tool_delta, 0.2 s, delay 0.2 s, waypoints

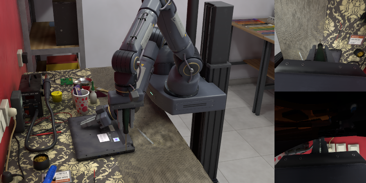R -225 711 1238, -91 41 -4, 4 0 -100, 4. L -34 553 963, 0 100 0, -97 0 -24, 26. Base. Camera 747, 0 41 91, 100 -1 0

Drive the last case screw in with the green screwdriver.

R500499500500501500508 L500500500500500500474 B499500500
